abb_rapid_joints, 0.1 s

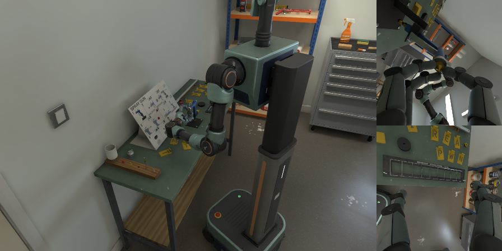R joints 7 41 123 28 -97 73, 509 -390 264, 48 -16 -86, 46 -79 40, 126, tips 0 -75 146, 12 74 147, -12 74 147. L joints -7 7 89 100 -67 116, 466 69 169, 40 -92 -1, 51 22 83, 5, tips 0 14 130, 12 -14 131, -12 -3 129. Torso joints 792. Base. Camera -547 962 979, 62 -54 -57, -67 -74 -3
T_ROB_R: MoveAbsJ [6.9,40.5,122.7,28.3,-96.9,73.1], vmax, fine, tool0;
T_ROB_R: g_MoveTo 126.1;
T_ROB_R: Set_thumb [0.0,-74.9,145.6];
T_ROB_R: Set_index [11.5,73.7,146.7];
T_ROB_R: Set_middle [-11.5,73.7,146.7];
T_ROB_L: MoveAbsJ [-6.6,7.5,89.0,100.4,-66.9,115.7], vmax, fine, tool0;
T_ROB_L: g_MoveTo 5.3;
T_ROB_L: Set_thumb [0.0,13.9,129.8];
T_ROB_L: Set_index [11.5,-13.6,131.0];
T_ROB_L: Set_middle [-11.5,-3.5,129.4];
Set_torso [792.3];
Set_base [0.0,0.0,0.0];

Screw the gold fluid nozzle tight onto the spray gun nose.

T_ROB_R: MoveAbsJ [6.9,40.7,122.8,28.4,-96.8,73.2], vmax, fine, tool0;
T_ROB_R: Set_index [11.5,73.6,146.8];
T_ROB_R: Set_middle [-11.5,73.6,146.8];
T_ROB_L: MoveAbsJ [-6.9,7.2,88.9,100.2,-66.7,87.0], vmax, fine, tool0;
T_ROB_L: g_MoveTo 0.0;
T_ROB_L: Set_thumb [0.0,11.3,128.7];
T_ROB_L: Set_index [11.5,-7.7,128.1];
T_ROB_L: Set_middle [-11.5,-3.8,129.6];
